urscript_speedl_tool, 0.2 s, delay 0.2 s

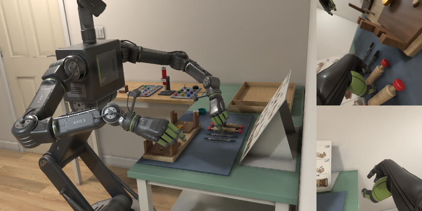R 27 433 947, 69 70 19, 57 -36 -74, 19, tips 15 23 124, 16 71 126, 7 44 74, -10 40 66, -22 39 59. L 247 580 1348, 43 88 -19, 41 0 91, 18, tips 15 -24 124, 15 -70 125, 6 -44 74, -10 -40 66, -21 -39 60. Base. Camera 608, -3 31 95, 100 9 0

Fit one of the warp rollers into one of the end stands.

speedl(in_tool([0.000, 0.000, 0.000, 0.00, 0.00, 0.00]), a=5) # right
rq_move(205) # right
set_thumb([0.000, 0.000, 0.000]) # right
set_index([0.000, 0.000, 0.000]) # right
set_middle([0.000, 0.000, 0.000]) # right
set_ring([0.000, 0.000, 0.000]) # right
set_little([0.000, 0.000, 0.000]) # right
speedl(in_tool([0.000, 0.000, 0.000, 0.00, 0.00, 0.00]), a=5) # left
rq_move(217) # left
set_thumb([-0.001, -0.026, 0.000]) # left
set_index([0.001, 0.022, 0.000]) # left
set_middle([0.000, 0.000, 0.000]) # left
set_ring([0.000, 0.000, 0.000]) # left
set_little([0.000, 0.000, 0.000]) # left
set_base([0.000, 0.000, 0.00])
